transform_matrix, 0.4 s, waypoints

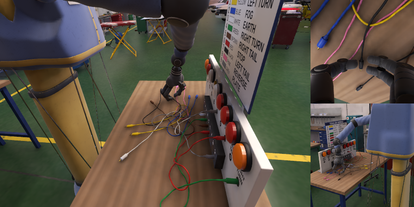R 559 108 17, -14 18 -97, -78 -62 -1, 21, tips 0 -23 159, 15 21 160, -15 21 160. Base. Camera 624 -799 538, -16 83 -53, 99 16 -6
matrix: 0.610 -0.781 -0.136 0.559 -0.761 -0.625 0.178 0.108 -0.223 -0.005 -0.975 0.017; gripper: 0.021; thumb: 0.000 -0.023 0.159; index: 0.015 0.021 0.160; middle: -0.015 0.021 0.160
base: 0.000 0.000 0.000

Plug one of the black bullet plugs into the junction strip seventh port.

matrix: 0.606 -0.784 -0.137 0.559 -0.763 -0.621 0.176 0.107 -0.223 -0.003 -0.975 0.004; thumb: 0.000 -0.022 0.159; index: 0.015 0.022 0.160
